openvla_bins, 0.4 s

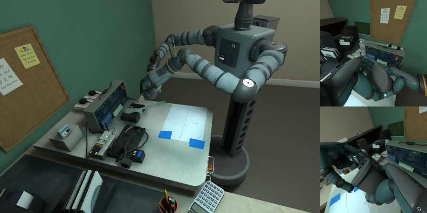R -35 -70 882, 43 86 -27, -88 34 -32, 49, tips 16 13 124, 21 79 125, 4 76 125, -12 77 121, -28 85 108. L -36 -114 827, -19 34 92, 88 -35 31, 78, tips 15 2 124, 24 -91 126, 6 -92 125, -10 -42 56, -22 -42 51. Camera 1455, -8 -79 -61

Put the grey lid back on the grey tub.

128 128 128 128 128 128 90 128 128 128 128 128 128 128 128 128 128 128 128 128 128 128 128 128 128 128 128 128 215 127 143 127 129 120 127 128 120 128 128 128 128 128 128 128
